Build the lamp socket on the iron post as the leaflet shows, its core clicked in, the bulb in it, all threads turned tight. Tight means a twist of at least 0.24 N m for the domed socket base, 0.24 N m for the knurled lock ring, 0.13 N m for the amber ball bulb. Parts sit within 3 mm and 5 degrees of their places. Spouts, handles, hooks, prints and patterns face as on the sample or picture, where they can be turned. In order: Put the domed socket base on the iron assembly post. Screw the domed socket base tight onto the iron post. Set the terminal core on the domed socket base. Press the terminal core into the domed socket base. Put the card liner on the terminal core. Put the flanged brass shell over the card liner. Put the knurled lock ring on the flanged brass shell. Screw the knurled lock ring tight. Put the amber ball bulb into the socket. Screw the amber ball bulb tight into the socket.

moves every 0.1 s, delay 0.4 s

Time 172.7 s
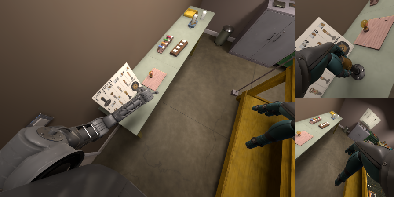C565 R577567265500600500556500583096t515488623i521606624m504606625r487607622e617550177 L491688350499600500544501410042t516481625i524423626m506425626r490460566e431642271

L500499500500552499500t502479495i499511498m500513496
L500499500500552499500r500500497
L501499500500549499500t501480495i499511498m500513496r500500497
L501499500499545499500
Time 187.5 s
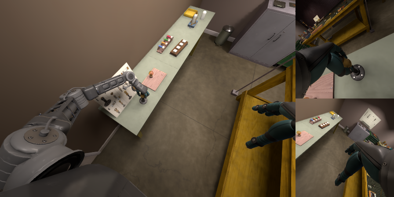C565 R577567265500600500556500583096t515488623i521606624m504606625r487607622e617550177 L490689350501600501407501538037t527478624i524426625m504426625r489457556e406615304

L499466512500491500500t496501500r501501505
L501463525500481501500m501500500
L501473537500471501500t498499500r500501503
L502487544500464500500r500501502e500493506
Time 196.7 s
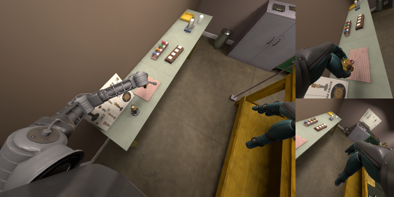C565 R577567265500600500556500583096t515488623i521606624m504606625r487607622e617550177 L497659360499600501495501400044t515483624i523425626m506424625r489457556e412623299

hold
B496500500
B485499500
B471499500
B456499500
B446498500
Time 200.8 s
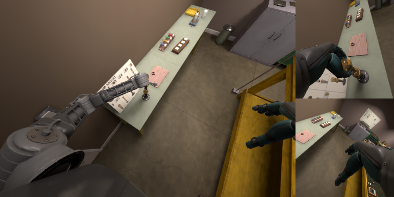C565 R578567265500600500556500583096t515488623i521606624m504606625r487607622e617550177 L498663361499600501495500400044t515483624i523425626m506424625r489457556e414624299

L499506497500500499500
L500505499500500499500
L499504500
L499504501
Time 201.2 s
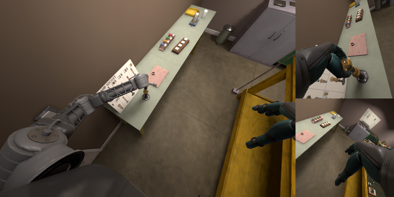C565 R577567265500600500556500583096t515488623i521606624m504606625r487607622e617550177 L498664360501600501495501400044t515483624i523425626m506424625r489457556e413624298

L499503502500499500500
L500502501500492500500
L500501499500484500500
L501501499500481500500
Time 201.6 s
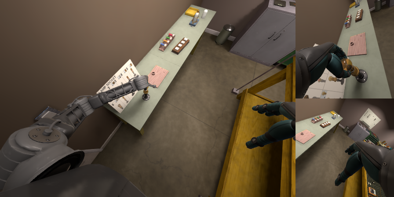C565 R578567265500600500556500583096t515488623i521606624m504606625r487607622e617550177 L497666360502600501495501400044t515483624i523425626m506424625r489457556e412625297

L500501500500480501500
L500501500500480501500
L500501499500480500500
L500502499500481500500
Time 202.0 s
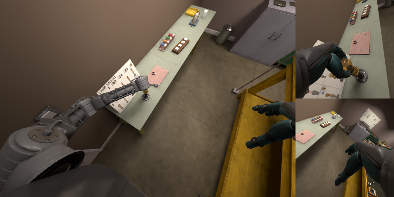C565 R578567265500600500556500583096t515488623i521606624m504606625r487607622e617550177 L497667360502600502514502401044t515483624i523425626m506424625r489457556e417627296

L500502499500482501500e519502501
L500501500500488501500
L500500500
hold
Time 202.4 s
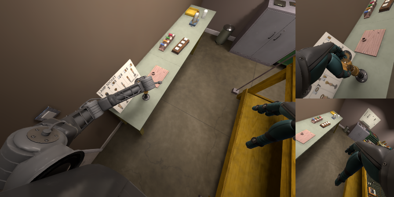C565 R578567265500600500556500583096t515488623i521606624m504606625r487607622e617550177 L497667360501600502538502408044t515483624i523425626m506424625r489457556e424630295

hold
L500501500
L500503500
L500504500
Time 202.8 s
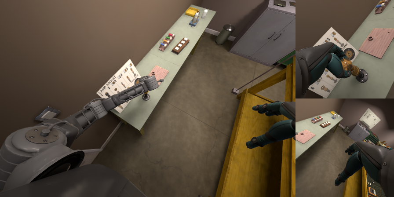C565 R577567265500600500556500583096t515488623i521606624m504606625r487607622e617550177 L497667360500600503551502414044t515483624i523425626m506424625r489457556e429630295

L500504500
hold
hold
hold
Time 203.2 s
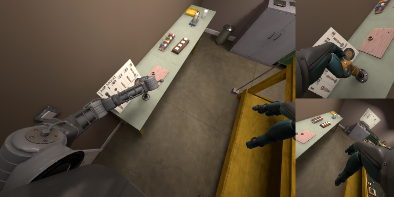C565 R577567265500600500556500583096t515488623i521606624m504606625r487607622e617550177 L497668360500600503551502414044t515483624i523425626m506424625r489457556e429630295

L500500500498522501500
L501500500498543501500
L499500500499553501500e447481508
L500500499500554500500
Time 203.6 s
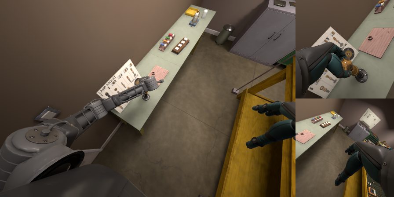C565 R578567265500600500556500583096t515488623i521606624m504606625r487607622e617550177 L497669360500600503551502414044t515483624i524425626m506424625r489457556e429630295

L500500499500555499500
L499500499500554499500
L499499499500550499500
L500500499499545499500e482467518
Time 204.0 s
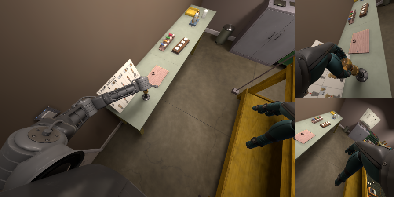C565 R578567265500600501556500583096t515488623i521606624m504606625r487607622e617550177 L497669360499600501494501400044t515483624i523425626m506424625r489457556e415626297

L500500499499542499500e491467521
L500499500500541500500e498467523
L499499500500539500500e505473521
L499499501499539500500
